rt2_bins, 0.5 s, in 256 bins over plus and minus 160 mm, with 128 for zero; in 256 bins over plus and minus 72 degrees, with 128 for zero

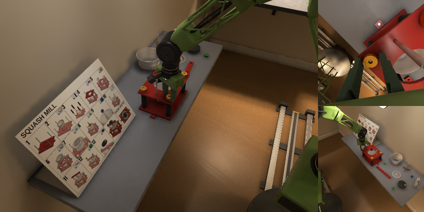R 708 232 118, -1 0 -100, 99 -16 -1, 35. Base. Camera 247 839 855, 45 -53 -72, -76 -66 1

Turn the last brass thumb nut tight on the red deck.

0 128 128 129 128 128 207 169 128 128 128
